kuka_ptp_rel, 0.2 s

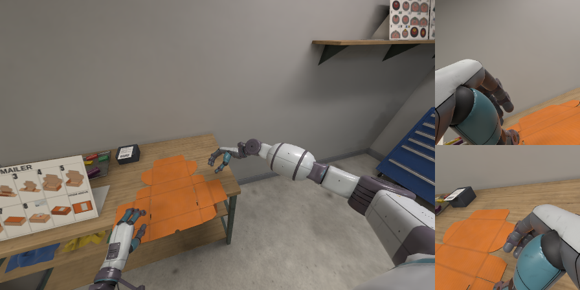R joints 58 51 -57 89 101 -40 19, 722 -158 940, -22 72 -65, 97 23 -8, 52, tips 21 22 153, 30 94 155, 6 94 154. L joints -12 39 -16 131 -59 -25 92, 503 195 938, 77 -22 -60, -62 -1 -78, 31, tips 21 -32 153, 30 -84 155, 6 -84 155. Torso joints 539. Base. Head -15 37. Camera 149 -23 1532, 77 -21 -60, -26 -97 0

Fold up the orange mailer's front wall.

R: PTP_REL {A1 -1.54, A2 -1.46, A3 2.52, A4 -3.43, A5 7.68, A6 -4.05, A7 -5.61}
R: GRIP(52.6)
L: PTP_REL {A1 -3.19, A2 -5.60, A3 1.06, A4 -1.39, A5 -19.75, A6 4.49, A7 14.23}
L: GRIP(32.0)
SET_torso({t1 1.1})
